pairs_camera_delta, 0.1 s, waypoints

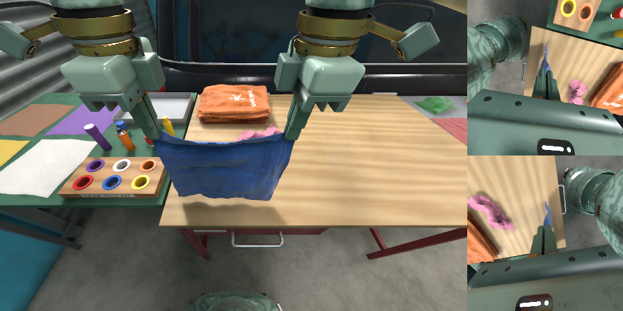R 101 -43 269, 0 66 75, 0 75 -66, 2. L -140 -43 269, 0 66 75, 0 -75 66, 2. Base. Head 0 49. Camera 1251, 0 -66 -75

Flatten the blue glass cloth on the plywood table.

R: position x=+0 y=+0 z=-10 rotation rx=-0.3 ry=+0.0 rz=+0.0 grip=-2 | L: position x=+0 y=+1 z=-11 rotation rx=-0.2 ry=+0.0 rz=+0.0 grip=-2 | base forward=+0 left=+0 turn_left=+0.0 | head pan=+0.0 tilt=-0.1
